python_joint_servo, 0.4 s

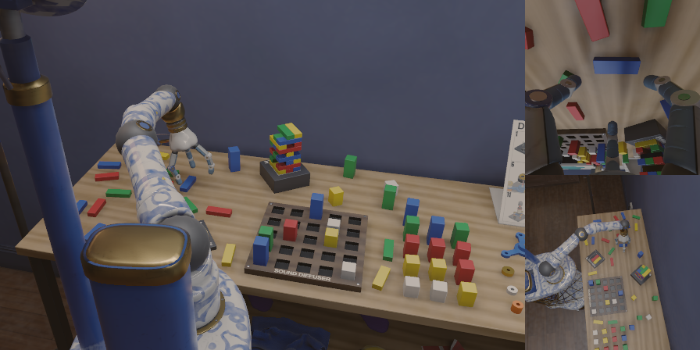R joints -34 77 -62 44 46 83 40, 662 94 55, -7 -26 -96, 73 -67 13, 99, tips 0 -58 147, 50 29 147, -50 29 147. Torso joints 524. Base. Camera -674 -199 915, 84 5 -54, 6 -100 0
arm.servo_j([-0.585, 1.351, -1.088, 0.773, 0.800, 1.457, 0.704])
arm.gripper.move(0.099)
arm.move_thumb(0.000, -0.058, 0.147)
arm.move_index(0.050, 0.029, 0.147)
arm.move_middle(-0.050, 0.029, 0.147)
torso.move(0.524)
base.move(0.000, 0.000, 0.000)

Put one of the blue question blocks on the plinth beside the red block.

arm.servo_j([-0.528, 1.392, -1.078, 0.649, 0.804, 1.496, 0.764])
arm.gripper.move(0.100)
